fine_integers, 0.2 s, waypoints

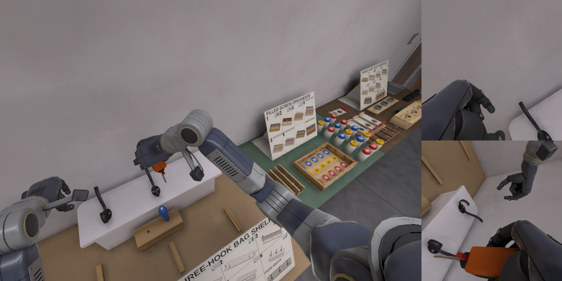R 497 86 1255, 55 10 -83, -23 97 -3, 34, tips -1 21 122, 22 69 125, 5 72 125, -12 65 122, -26 67 109. L 436 341 1217, 24 9 -97, -91 -33 -26, 18, tips 15 -23 125, 15 -70 125, 6 -43 74, -10 -40 66, -21 -40 59. Base. Camera 113 -16 1707, 69 -14 -71, -20 -98 0
49686,8588,125546,-2997,25252,537,3449,-145,2109,12187,2240,6873,12494,534,7243,12512,-1241,6462,12191,-2579,6733,10906,43570,34103,121672,-23948,16690,-2107,1847,1516,-2311,12455,1531,-7012,12530,613,-4303,7358,-1015,-3993,6562,-2127,-3955,5928,0,0,0

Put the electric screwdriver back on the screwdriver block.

49747,8901,125581,-2980,25261,492,1993,531,5716,10999,2079,4962,11891,493,6010,12086,-1242,6648,12181,-2610,6615,10905,43551,34461,121492,-23966,16715,-2145,1875,1535,-2269,12406,1493,-6976,12553,607,-4320,7386,-1021,-3983,6560,-2093,-3960,5934,-1895,2792,-17
